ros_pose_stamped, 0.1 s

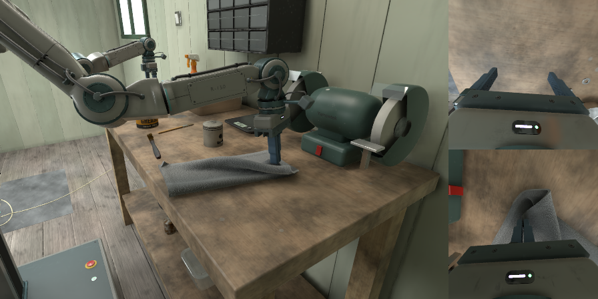R 665 -578 33, 7 -12 -99, -91 -41 -1, 3. L 685 463 66, 0 0 -100, 0 -100 0, 110. Camera 230 -1034 327, 48 78 -40, 85 -53 -1
right_pose: {position: {x: 0.6653, y: -0.5776, z: 0.0329}, orientation: {x: 0.838, y: -0.541, z: 0.060, w: 0.031}}
right_gripper: {position: 0.0025}
left_pose: {position: {x: 0.6854, y: 0.4631, z: 0.0658}, orientation: {x: -1.000, y: 0.000, z: 0.001, w: 0.000}}
left_gripper: {position: 0.1100}

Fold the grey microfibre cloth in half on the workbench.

right_pose: {position: {x: 0.6686, y: -0.5666, z: 0.0561}, orientation: {x: 0.877, y: -0.464, z: 0.119, w: 0.042}}
right_gripper: {position: 0.0038}
left_pose: {position: {x: 0.6849, y: 0.4635, z: 0.0660}, orientation: {x: -1.000, y: 0.000, z: 0.000, w: 0.000}}
